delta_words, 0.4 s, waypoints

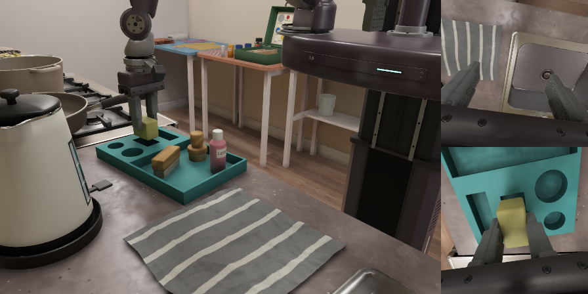R -182 283 790, -1 100 0, -67 -1 -74, 34. L 205 28 372, 0 100 0, 63 0 -78, 94. Base. Camera 1276, 0 41 91, 100 0 0

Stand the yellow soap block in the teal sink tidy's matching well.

R left 1 down 15 near 1 tipright 1 close 8 B500500500
